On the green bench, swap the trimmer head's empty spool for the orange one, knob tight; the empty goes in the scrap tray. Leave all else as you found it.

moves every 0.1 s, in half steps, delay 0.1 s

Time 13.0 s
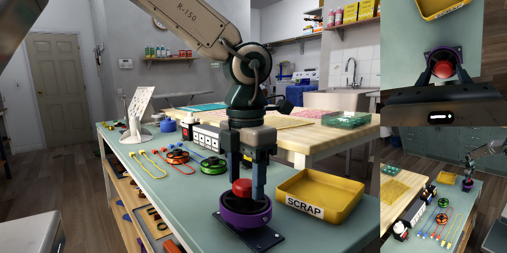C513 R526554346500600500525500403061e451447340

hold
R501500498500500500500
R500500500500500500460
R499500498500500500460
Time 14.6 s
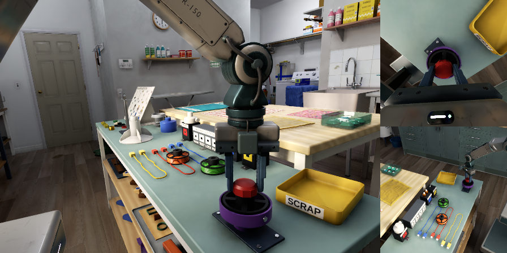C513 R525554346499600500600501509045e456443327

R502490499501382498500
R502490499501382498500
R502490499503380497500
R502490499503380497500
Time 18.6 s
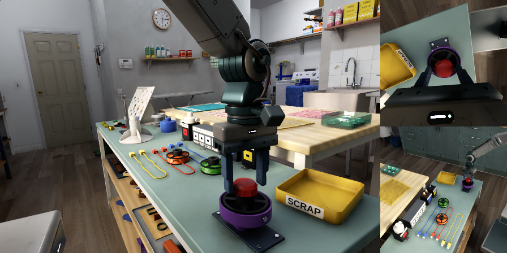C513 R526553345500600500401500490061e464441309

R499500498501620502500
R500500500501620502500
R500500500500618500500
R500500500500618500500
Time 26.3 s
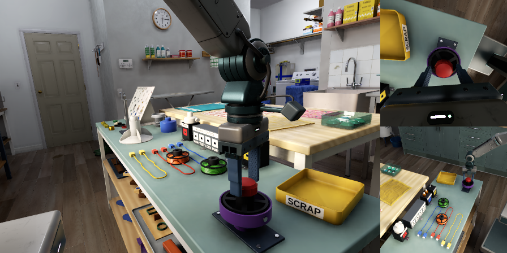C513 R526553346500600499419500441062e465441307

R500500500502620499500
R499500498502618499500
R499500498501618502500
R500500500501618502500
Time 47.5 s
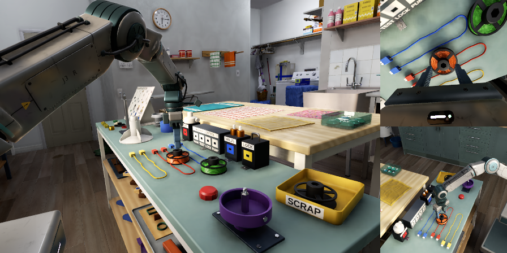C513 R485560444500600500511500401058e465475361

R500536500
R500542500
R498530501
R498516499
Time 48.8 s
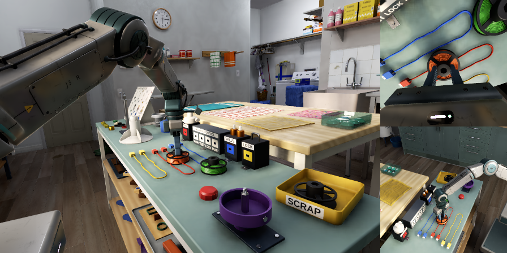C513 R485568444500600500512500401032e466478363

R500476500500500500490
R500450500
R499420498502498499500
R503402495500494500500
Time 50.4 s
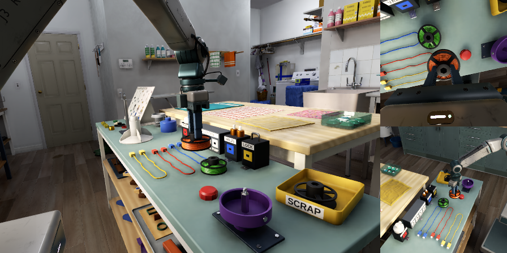C513 R505541395500600501534501406032e467446320

R544500392500488500500
R544500392500488500500
R544500392500488500500
R542500392498488501500
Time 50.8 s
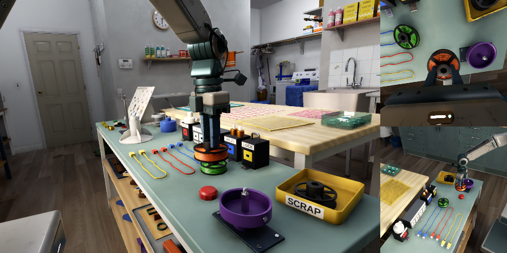C513 R514541373500600501542501409032e465441308

R542500399498492501500
R539502408498494501500
R532508422
R524516439
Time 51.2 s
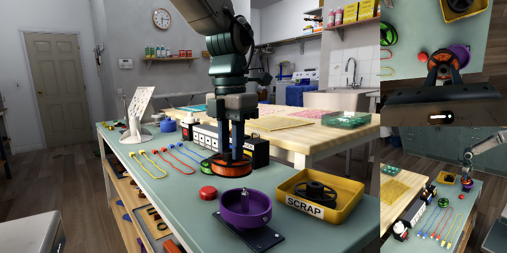C513 R523541353500600500548500412032e464440300

R514520463
R507520481
R502512493
hold
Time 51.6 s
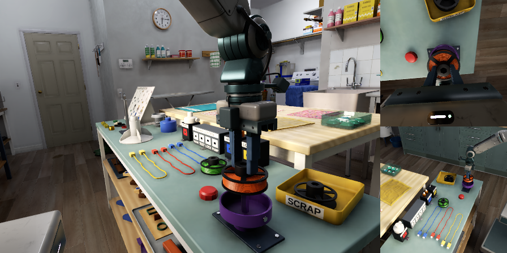C513 R525545346500600500548500412032e466440298

hold
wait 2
R500504500
R501508502502498499500
R500516500
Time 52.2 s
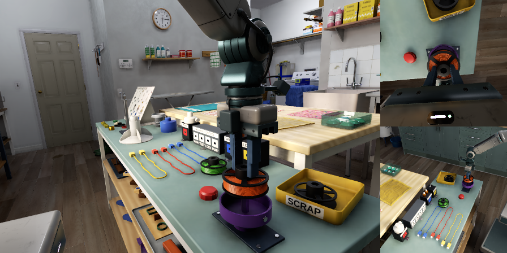C513 R526546346500600500548500412032e466441298

R500520500500498500500
R500524500
R502526499e519512495
R500530500
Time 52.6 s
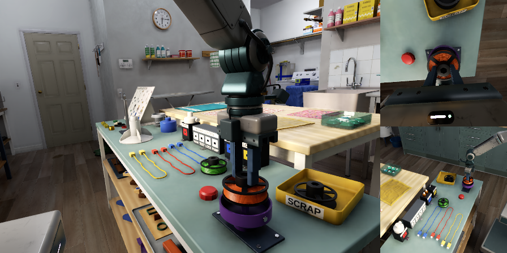C513 R526551346500600500549500413032e469442298

R500536500
R501536502
R500530500
R500520500
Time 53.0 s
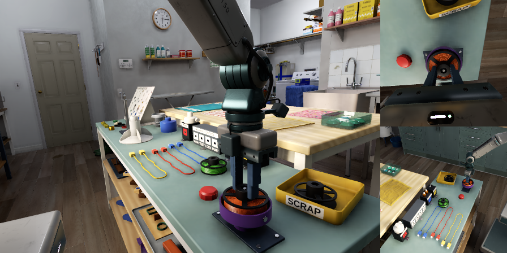C513 R526558346500600500549500413032e473445298

R500512500
R500506500
hold
hold
R500504500500498500536
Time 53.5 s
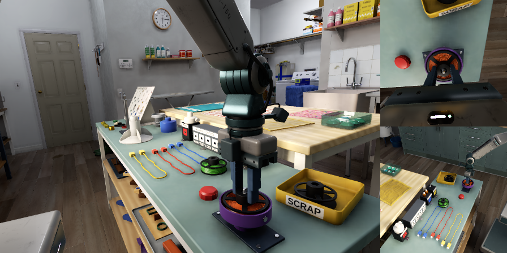C513 R526559346500600500549500413032e474445298

R500500500
hold
hold
hold
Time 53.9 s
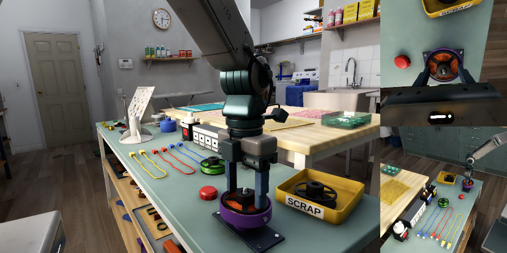C513 R526559346500600500549500413068e474445298

R500498500
R500488500
R499476502500502500500
R493462512500508500500
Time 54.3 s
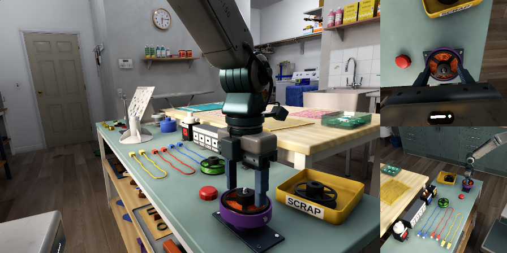C513 R526556346500600500549500413068e472444298

R484458532500516500500
R467470561500522500500
R454486588500526500500
R447498600500528500500
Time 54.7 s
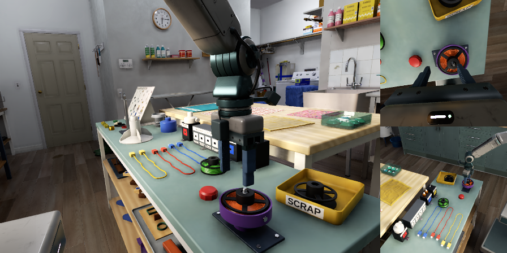C513 R520550357500600500536500407068e468442303

R448502602500528500500
R456518587500522500500
R465534568502516499500
R480552539
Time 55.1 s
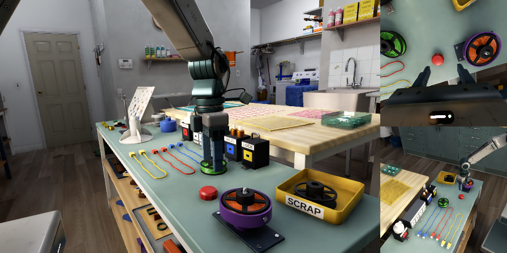C513 R510554375500600500521500402068e469445314

R492558515
R499552502
R500538500
R500520500500500500500
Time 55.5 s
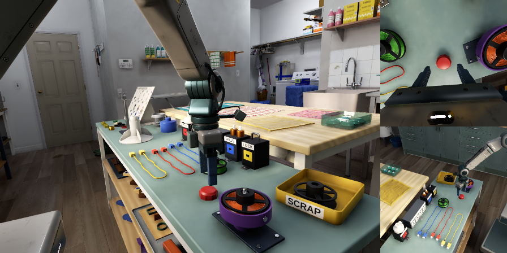C513 R509564377500600500520500402068e474449318

hold
hold
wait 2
R499524498500496500500
R499544498500494500500
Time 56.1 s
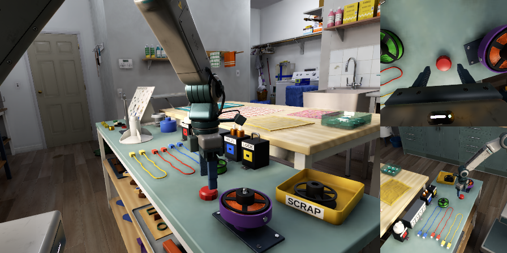C513 R509565377500600500520500402068e475450318

R500550500
R501536502500498500500
R500518500
hold
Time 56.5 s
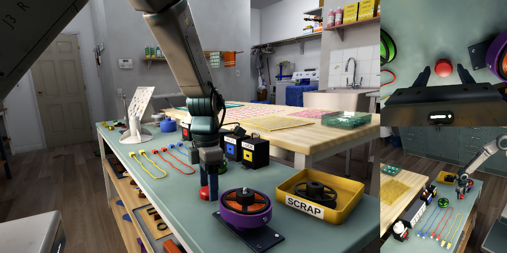C513 R509574377500600500523500403068e478454321

hold
R500500500
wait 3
R500500500500500500460
R500500500500500500460
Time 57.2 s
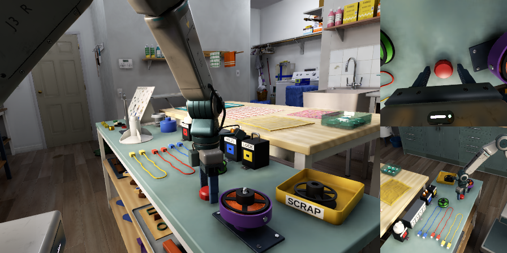C513 R509574377500600500523500403068e478454321

R500500500500500500460
R500500500500500500490
R500486500500500500490
R499464498500500500490
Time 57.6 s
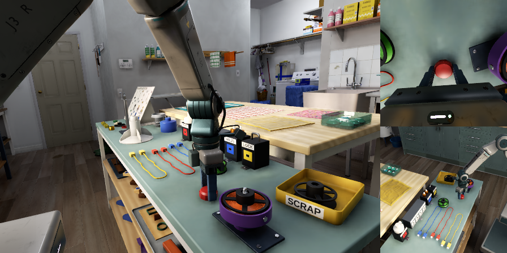C513 R509574377500600500523500403045e478453321

R499434498
R499406498
R506398490
R512408476500502500500
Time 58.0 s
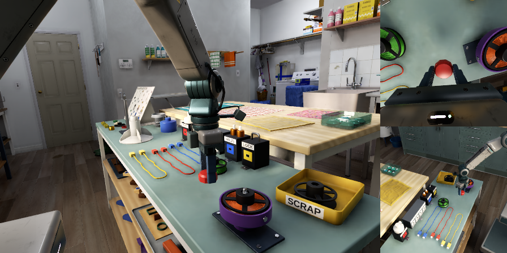C513 R510557376500600500523500403045e471446315

R526436451
R539466425498502501500
R548488405498502501500
R549498401500504500500
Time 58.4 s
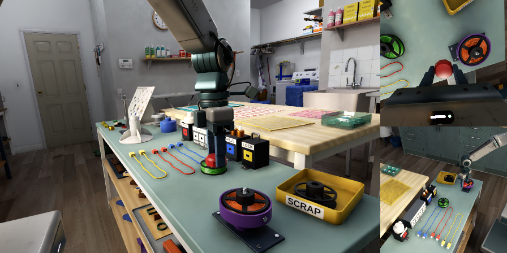C513 R517548363500600500521500402045e467442306

R544502411
R538508427
R527516449
R516522468
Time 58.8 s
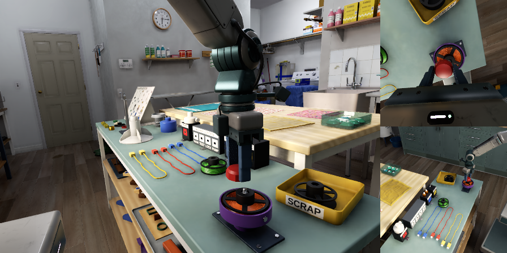C513 R525549347500600501520501402045e467441299

R506518486
R503510495
R500504500
hold
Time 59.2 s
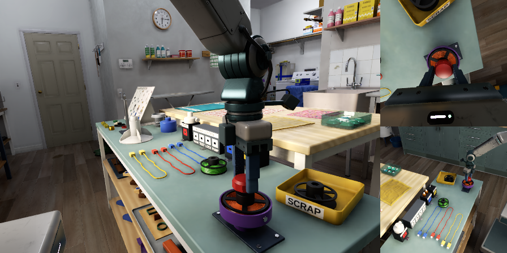C513 R526552345500600500520500402045e469442298

hold
hold
R500500500
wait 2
R500502500e500500508
R500504500
R501506502
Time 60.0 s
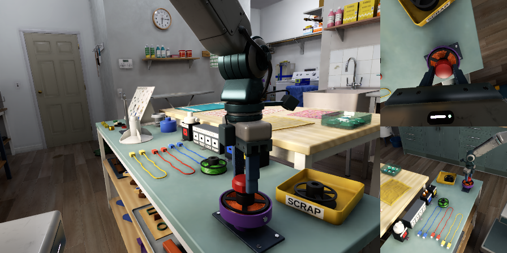C513 R526552345500600500520500402045e469442299

R500508500
R500508500
R500506500
hold
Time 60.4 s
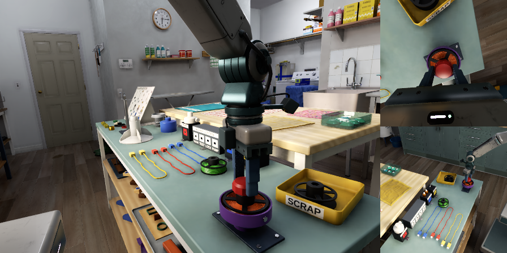C513 R526553346500600500520500402045e470443300

R500506500
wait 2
R500504500500546500500
R500504500500594500500
R500504500500618500500
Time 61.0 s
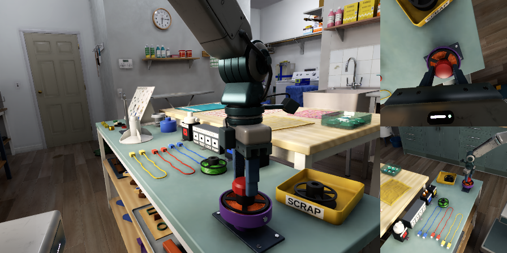C513 R526554345500600500500500400045e468442302

R500504500500620500500
R500504500500620500500
R500504500502622499500
R501504502502622499500
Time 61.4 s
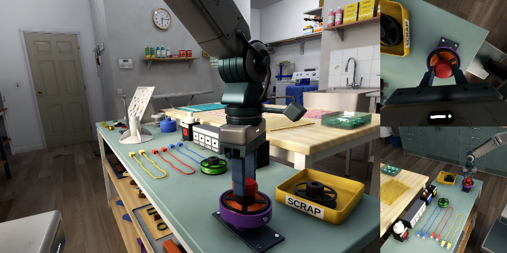C513 R526554345500600500426500432045e466441307

R501502502502620499500
R501502502502620499500
R502502501502620499500
R502502501502620499500
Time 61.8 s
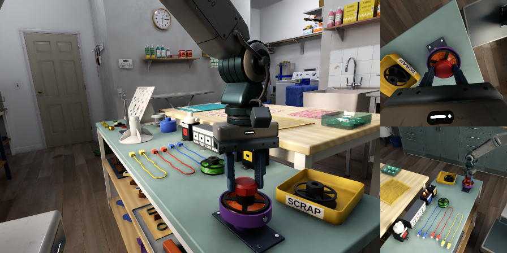C513 R525554345500600499401500510045e463441312

R502502501502620499500
R502502501502622499500
R502502501502622499500
R502502501502620499500
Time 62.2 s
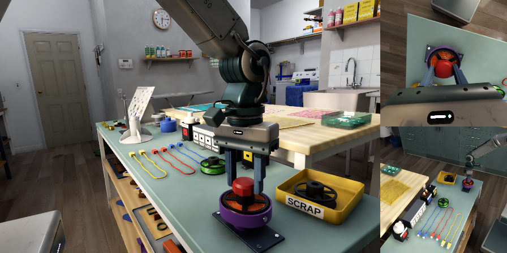C513 R525554345499600499441500581045e461441316

R502502501502620499500
R502502501502620499500
R502500501500622500500e486504531
R502500501500622500500
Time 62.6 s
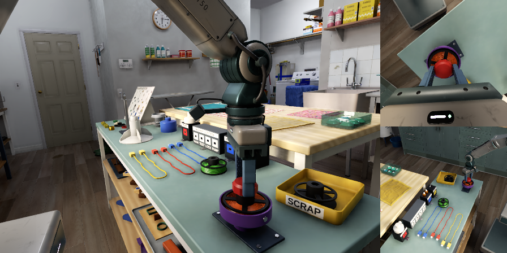C513 R525554346499600500520500598045e459441321

R504500501500620500500
R504500501500620500500
R504500501500620500500
R502500501500620500500
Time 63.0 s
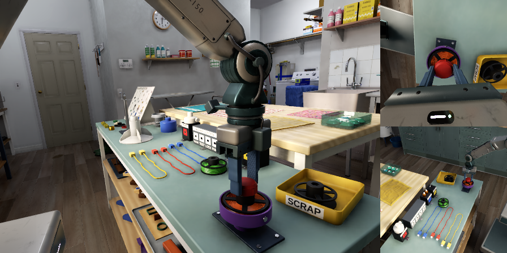C513 R525554346500600500586500550045e456442327

R502500501500620500500
R502500499500620500500
R502500499501620502500
R502500499501620502500
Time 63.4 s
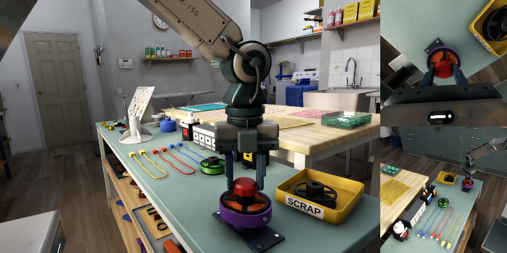C513 R525553346500600500595500469045e453444333

R502500499501620502500e487518543
R502500499501620502500
R502500499501612502500e487524549
R502500499501572502500
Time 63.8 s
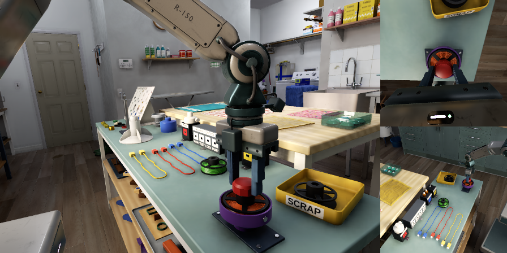C513 R526553346501600500541499409045e450448342

R502500501501530502500
hold
hold
R502500501502498501516
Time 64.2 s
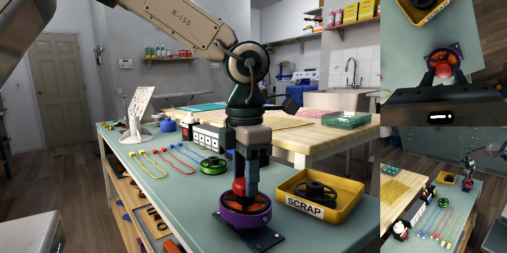C513 R526553346501600499519499402045e450449344

hold
hold
hold
R499500498500492500500
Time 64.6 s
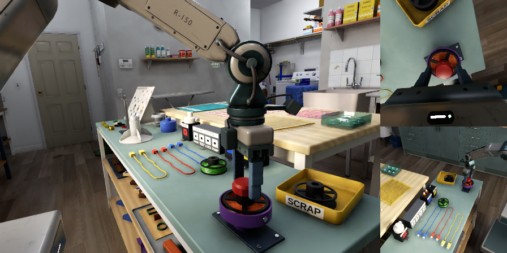C513 R526553346500600501519500402061e450449343

R499500498500454500500
R499500498499410498500
R500500500499386498500
R498500501500380500500
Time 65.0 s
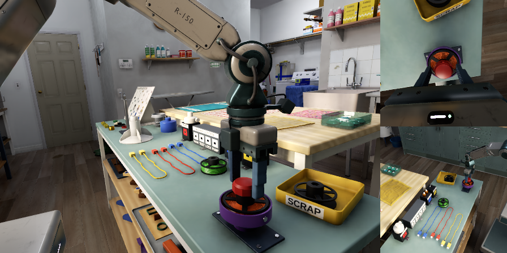C513 R526554346500600500557500418061e452446338

R500500500500380500500
R500500500502382499500
R500500500502382499500
R500500500501382498500
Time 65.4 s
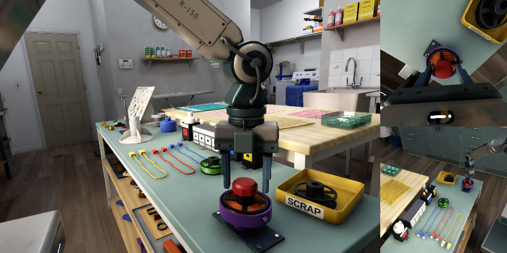C513 R526554346500600500599500487061e455444331

R500500500499380498500
R498500501500380500500
R500500500500382500500
R502500499500382500500
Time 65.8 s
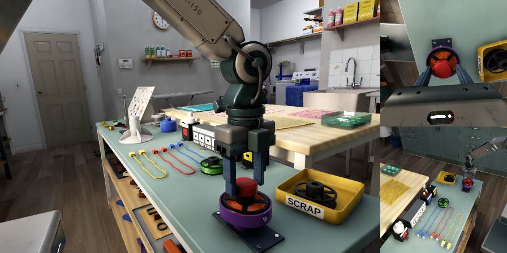C513 R526554346500600500575500566061e457442325

R500500500499382498500
R500500500500382500500
R498500499500382500500
R500500500500380500500
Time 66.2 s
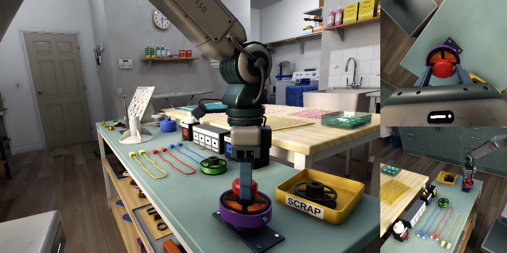C513 R526554346500600500502500600061e460441320

R500500500500380500500
R500500500500382500500
R499500498500382500500
R499500498500380500500
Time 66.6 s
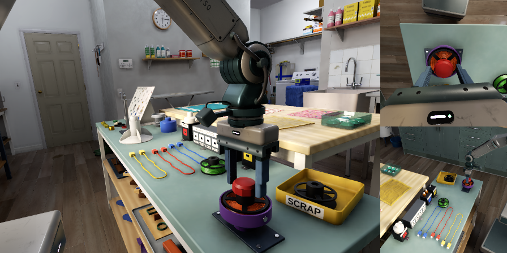C513 R526554346500600500427500569061e462441315

R500500500500380500500
R500502500500382500500
R500502500500382500500
R500500500500382500500
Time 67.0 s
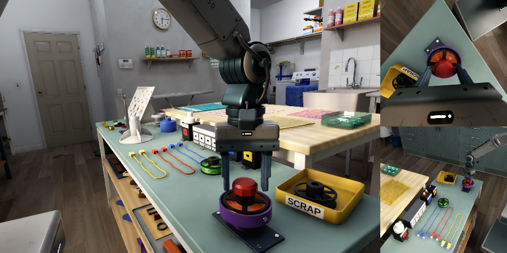C513 R526554346500600500400500492061e465441310

R500500500500382500500
R500500500500380500500
R499502498500380500500
R500500500500382500500e509502479
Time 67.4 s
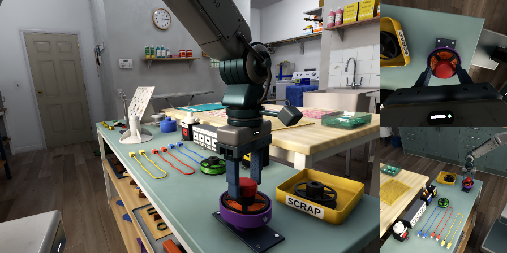C513 R526554346500600500440500420061e468442305

R498500501500382500500
R500500500500388500500
R499502498500428500500
R500502500502472499500
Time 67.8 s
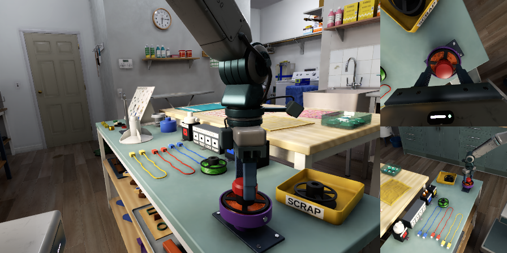C513 R526554345500600500515500401061e470443300

R499500502
R500498500500500500500
hold
hold
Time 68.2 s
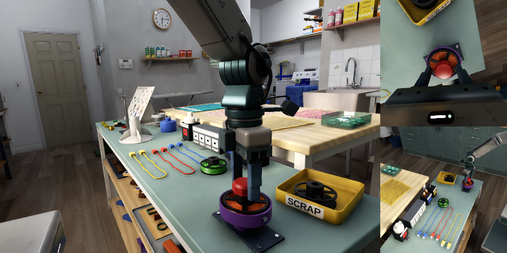C513 R526554345500600500520500402061e470443300

R500500500500500500460
R500500500500500500460
R500500500500500500460
R500500500500500500490
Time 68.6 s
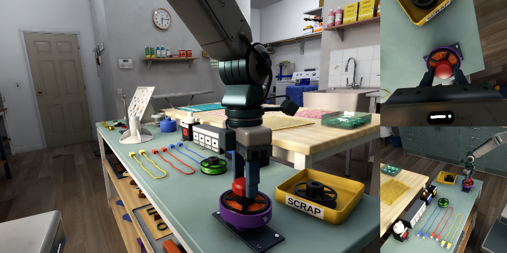C513 R526554345500600500520500402045e470443300

R500500500500508500490
R500500500500548500490
R500500500500590500500
R500500500500614500500
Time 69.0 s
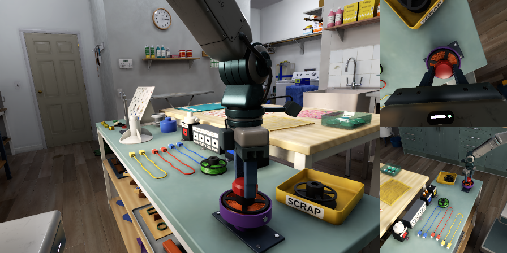C513 R526554345500600500489500401045e469442302

R500500500500618500500
R500500500500618500500
R500500500502618499500
R500500500502620499500
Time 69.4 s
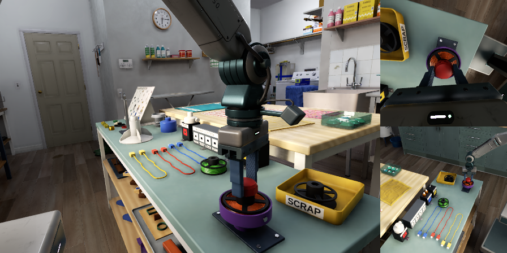C513 R525555345500600500419500441045e466441307

R500500500502620499500
R500500500502620499500
R500500500502618499500
R500500500500618500500
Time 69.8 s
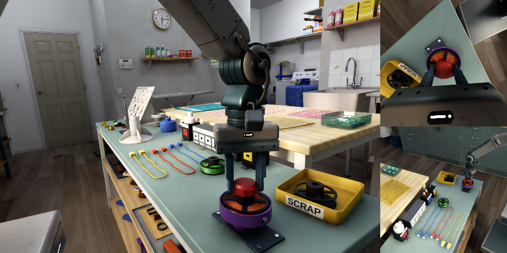C513 R525555345500600500402500521045e463441312

R500500500500618500500
R500500500500620500500
R500500500500620500500e485502529
R500500500500620500500
